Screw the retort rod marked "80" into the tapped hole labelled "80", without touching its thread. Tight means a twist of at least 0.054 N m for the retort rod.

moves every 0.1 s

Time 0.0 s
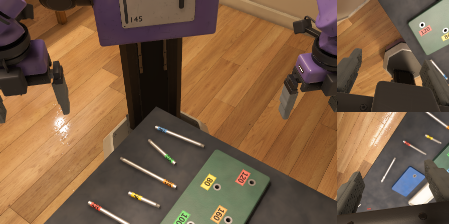C550 R441619354500600500599500517094e428560436 L566639371500600500401500483094e558563451

R500500500500500500492
R504506500500497500500
R511516501500493500487
R521531501500487500500
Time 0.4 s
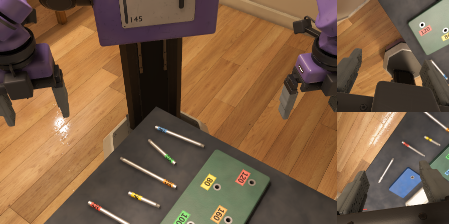C550 R443623354500600500598500522079e428560436 L566639371500600500401500483094e558563451

R531545502500482500492
R538554502500478500500
R541557502500477500492
R542557502500477500500
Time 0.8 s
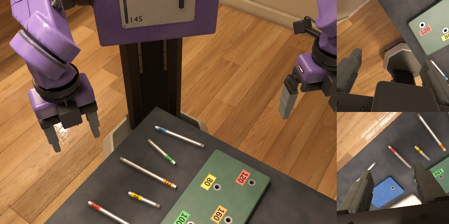C550 R456641354499600501589500546063e432562432 L566639370500600500401500483094e558563451

R542557502499477500493
R542558502499476499500
R541558502500475499492
R539560502500474499500
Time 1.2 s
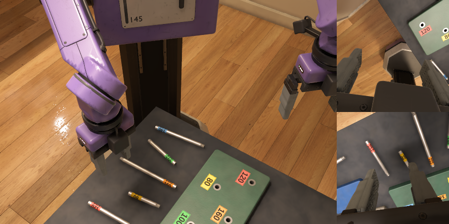C550 R469659355500600500574500567048e438568423 L566639371500600500401500483094e558563451

R536561502500471499492
R528555501499474499500
R519545501499479499500
R510529501499487500500
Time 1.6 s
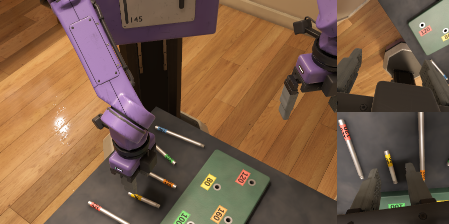C550 R480681355500600501547499588040e443577414 L566639370500600500401500483094e558563451

hold
R501504500
hold
hold
R503505497500500500484
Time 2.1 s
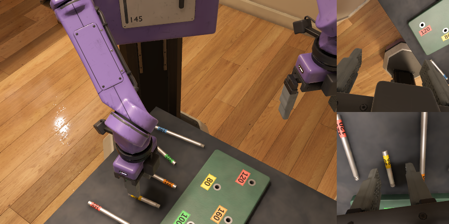C550 R481683355500600500544500590040e444579413 L566639371500600500401500483094e558563451

R507510494
R510518489
R512523487
R509524489500500499500
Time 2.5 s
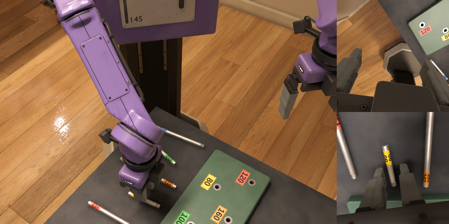C550 R484688352499600500544500590024e447585409 L566639371500600500401500483094e558563451

R505521494
R502515498
R501509500
hold
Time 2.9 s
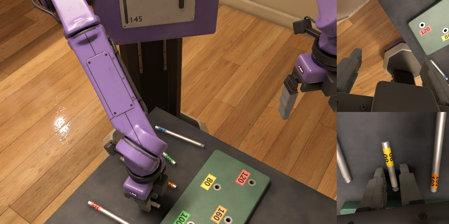C550 R485694350500600501544499590024e448589406 L566639370500600500401500483094e558563451

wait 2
R499500500
hold
R500500500500500500476
R500500500
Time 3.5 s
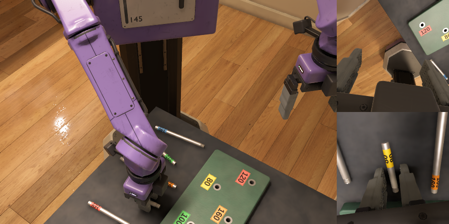C550 R485695350500600500544500590018e448589406 L566639371500600500401500483094e558563451

hold
hold
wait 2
R499488501500501500500 L489502500498496502492
R498478501502503501500 L475505501496492504485
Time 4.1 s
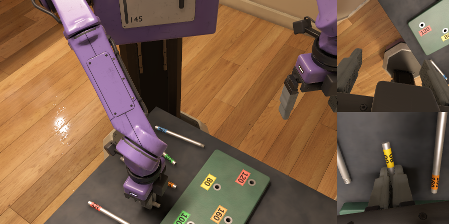C550 R485694350500600500544499590008e448589407 L566640370499600499402499482086e558563452

R497472503507511503500 L457507502494487507500
R496475506513520505500 L444509503493484509492
R495479507517527507500 L437509503492483510500
R494482508519529508500 L435510503492483510493
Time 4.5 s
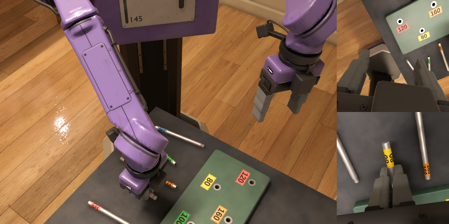C550 R484685352497599513562492578008e448588407 L548642371491599490407488466071e552560456

R494484508519529508500 L435509504492483510500
R494485509519529508500 L435508505492483511492
R493487509519529508500 L435508505491482511500e479496515
R493488509519529508500 L435508504491482511493e486497512
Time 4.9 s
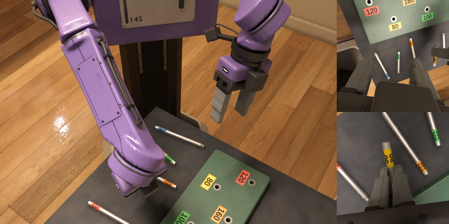C550 R482679355497593537586484548008e449595403 L525646373482596478419473449056e543558461

R494489509519529508500 L435509503491482511500e491498508
R494490509519529508500 L435510502491481511492e491500504
R495490509519529508500 L435511501490480512500e485502501
R495490508518527507500 L439511499490480512500e480504500
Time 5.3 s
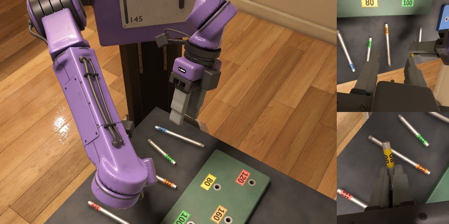C550 R480675358505582557598486511009e446602399 L502649374477590463437457435041e538558464

R497492505513519505500 L457508499493486509500e491503496
L478504500e507502492
R500499501 Le520500489
Le525501488
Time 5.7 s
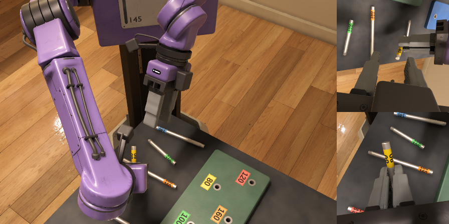C550 R479673359512575565599490493009e443605398 L491652374476586455449449431041e538559461

Le526502487
Le526503486
R499500500 Le526504486
Le527506485
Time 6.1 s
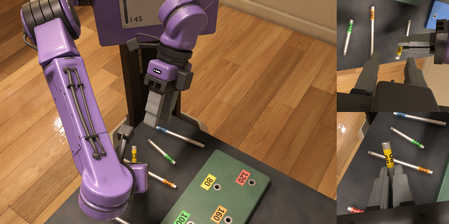C550 R479673359512575565599490493009e443605398 L491651374475586455449449431041e547560457

Le529509484
R500499500500501501500 L499501499499499501493e526510483
R499495502506509503500 L485506495496492505500e494504492
R498491504511518505500 L471513491492483510492e448497507
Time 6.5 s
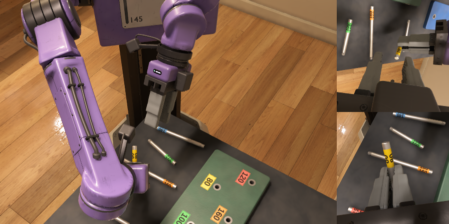C550 R479673360513575565599492490009e443605398 L490652373475584453452447430034e554563451

R497490505514521505500 L469516489491481511500
R496490505512519504500 L477515488492483509500
R498494503508512503500 L490509491494489506500
hold
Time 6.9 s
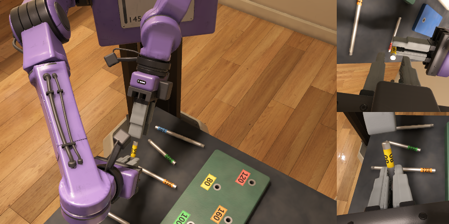C550 R478670361525566571594500467009e438606397 L481657370477577440473436428026e531563457

R502499500
hold
hold
hold
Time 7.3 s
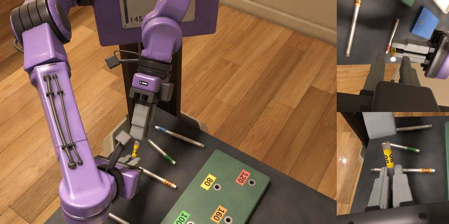C550 R478669361525565572594501466009e438606397 L482658369477576439475435428026e528563458

hold
hold
Le507500496
hold
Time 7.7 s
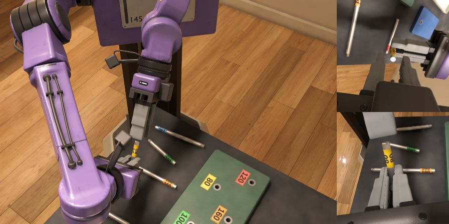C550 R478669361525565572594501466009e438606397 L482658369477576439475435428026e529563458

Le515500490
L499501499
L499504497
L498508494
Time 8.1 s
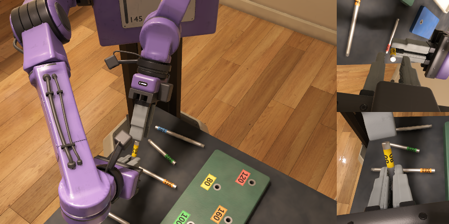C550 R478669361525565572594501466009e438606397 L481658369477576439475435429026e532563455

L496512492e496508488
L495512491
L497509493
hold
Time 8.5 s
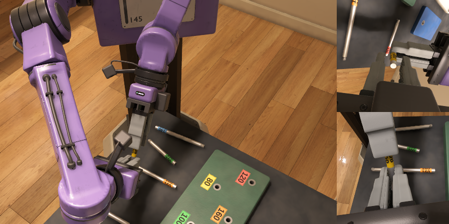C550 R478670361525565572594501466009e438606397 L480662366477576439475435428026e530566451

hold
hold
hold
hold
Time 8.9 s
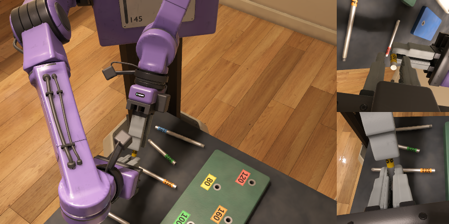C550 R478669361525565572594501466009e438606397 L480662366477576439475435428026e529566451

R501498503
R501497505 L500500500500500500474
R501497505
R500498503
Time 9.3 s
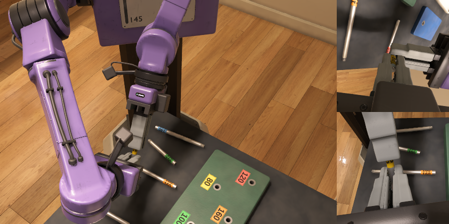C550 R479669362525565571594501466009e438604397 L480662366477576439475435428009e529566451

hold
hold
hold
R500499501500500500521 L500500499
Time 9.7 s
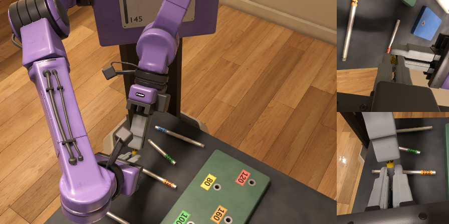C550 R478669362525565571594501466009e438604397 L480662366477576439475435428009e530566451

R499498499
R496491494
R491482491 L501500499501500500500
R483470503 L511501497505500499500
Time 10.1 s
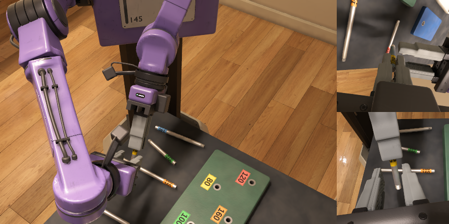C550 R477665360525565571594501466030e437604397 L480662365477576440475435428009e530566451

R476463518 L525503495510500497500
R476465526 L545505491515500494500
R481472524 L560506489520500492500e582529463
R488483515 L568507487523500492500e574535470
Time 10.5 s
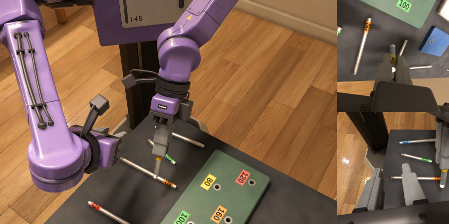C550 R469653368526566571594501465030e430589403 L496663362483588455471452417009e553571439

L571508486525500491500e557535477
L569512487527500490500e535535479
L564515489528500489500e516534478
L547518494525500490500
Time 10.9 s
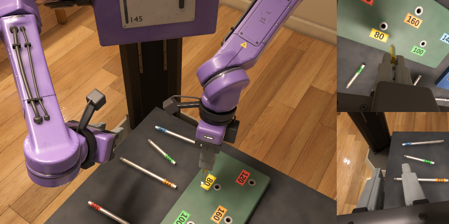C550 R468652369525566571594501465030e429587404 L520668357494599485467484407009e569584430

L529518498520500492500
L512512500512500495500
hold
R500500501 L500501501
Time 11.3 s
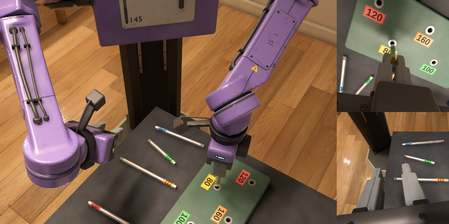C550 R468652369525565571594501466030e429587404 L525672357500600500466500406009e566591425

hold
hold
L500500499
L500502499
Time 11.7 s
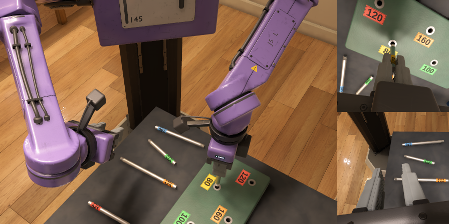C550 R468652369525565571594501466030e429587404 L525672357500600500467500406009e566591425

L501504500
L501506501
L501506501
L500505500
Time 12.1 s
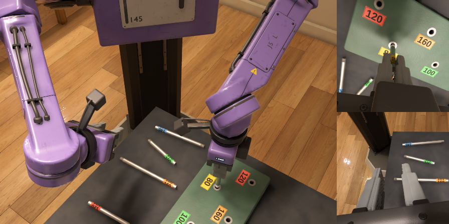C550 R468652369525565571594501466030e429587404 L525674357500600500466500406009e566591425

L500504500
L500504500
L500504500
L500504500
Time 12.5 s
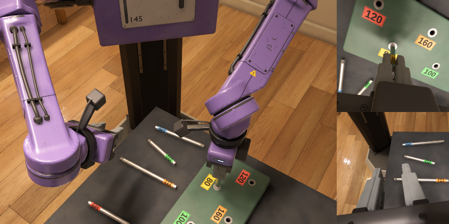C550 R468652369525565571594501466030e429587404 L525675357500600499466500406009e566592425

L500500500
hold
hold
hold
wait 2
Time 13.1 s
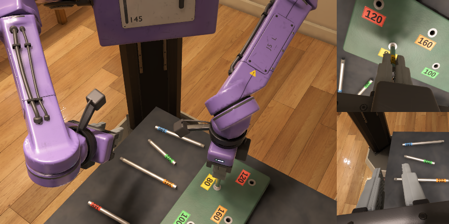C550 R468652369525565571594501466030e429587404 L525675357500600499466500406009e566591425

L500501500501508501500
L500502500501518501500
L500503500500536500500
L500503500500551500500e514516496
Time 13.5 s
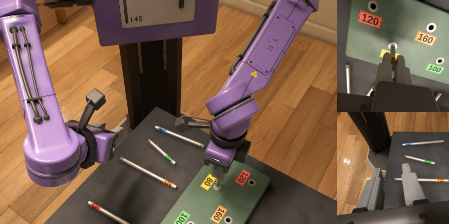C550 R468652369525565571594501466030e429587404 L525675357500600500448500414009e567593424

L500503500500561500500
L500503500501564501500
L500503500501565501500e514520496
L500503500500565500500
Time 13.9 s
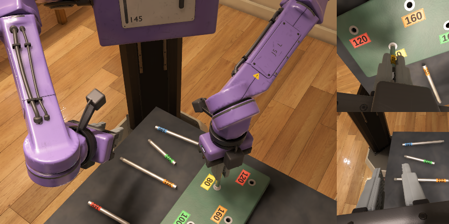C550 R468652369525565571594501466030e429587404 L525675357500600500404500473009e572599423

L500503500500565500500e513521497
L500503500500565500500
L501503500500565500500e511522497
L501503500500566500500
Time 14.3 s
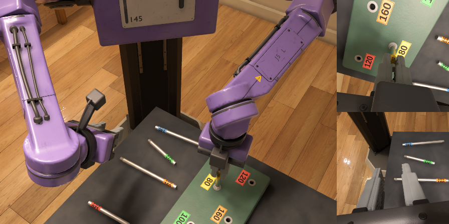C550 R468652369525565571594501466030e429587404 L525675357500600500413500550009e576605422

L501503500500566500500
L501503500500566500500e506520497
L501503500500565500500
L501503500500565500500e506522498
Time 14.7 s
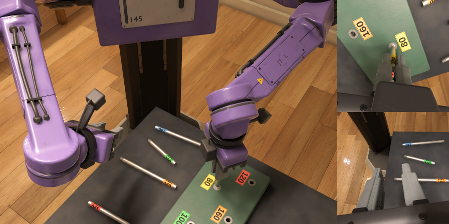C550 R468652369525565571594501466030e429587404 L525675357500600500476500597009e579612421

L501503500500565500500
L501503500500566500500
L501503500500565500500e502518498
L501503499500565500500
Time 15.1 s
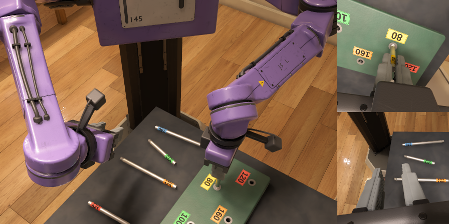C550 R468652369525565571594501466030e429587404 L525675357500600500553500585009e580617421

L501503499500565500500e502521499
L501503499500566500500
L501503499500566500500e501521499
L501503499500565500500
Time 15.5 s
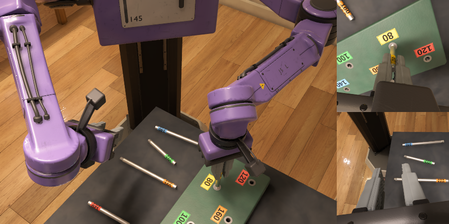C550 R468652369525566571594501466030e429587404 L525675357500600500598500521009e580624420

L500503499500565500500e499520500
L500503499500565501500
L500503499500566501500e498520500
L500502499500562500500
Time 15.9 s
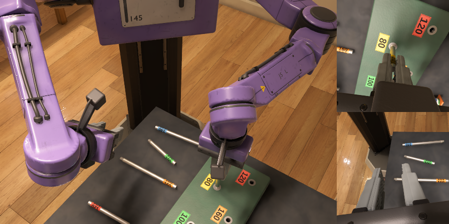C550 R468652369525566571594501466030e429587404 L525676357500600500584500445009e580630420

L500499499500543500500
L500496499500522500500
hold
hold
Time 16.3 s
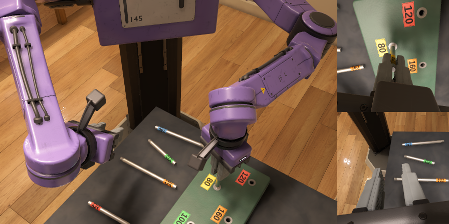C550 R468652369525565571594501466030e429587404 L525676357500600501557501418009e579632420

L500495500
hold
hold
L500498500500500500511
L500499499
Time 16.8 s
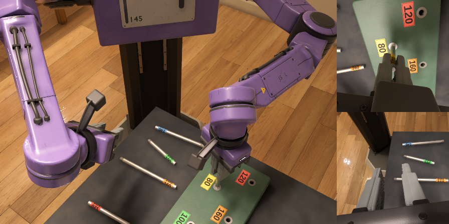C550 R468652369525565571594501466030e429587404 L525675357500600500557500418014e579632420

L500500500
L500502500500496500500
L500502500500478500500e501497500
L500500500500457500500
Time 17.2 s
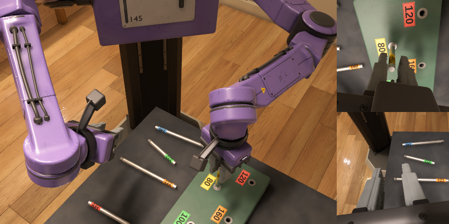C550 R468652369525565571594501466030e429587404 L525676357500600500560500420020e579631420

L500499500500443500500e501486499
L500499500500437500500
L500500500500436500500e501486500
L500500500500435500500
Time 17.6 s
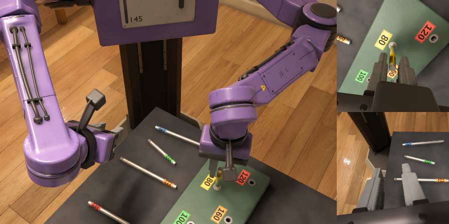C550 R468652369525565571594501466030e429587404 L525676357500600500599500485020e580626420

L500500500501436500500e499485500
L500500500501436500500
L500500500500436500500e500486501
L500499500500435499500
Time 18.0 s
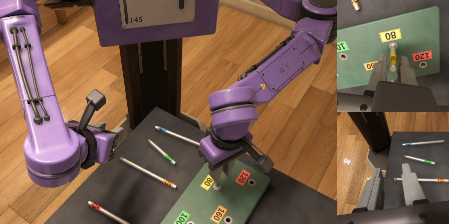C550 R468652369525565571594501466030e429587404 L525676357499600500580500560020e580620420

L500500501500435499500e498484501
L500500501500436500500
L500500501500436500500e497484501
L500499500501436500500
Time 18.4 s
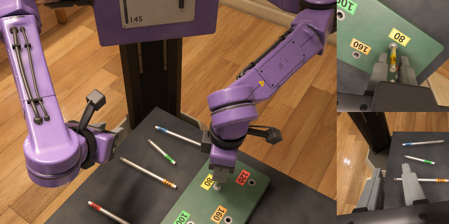C550 R468652369525565571594501466030e429587404 L525676357500600500513500599020e579614421

L500499500501436500500e495485501
L500499500500436500500
L500500500500436499500
L500500500500435500500e493483502
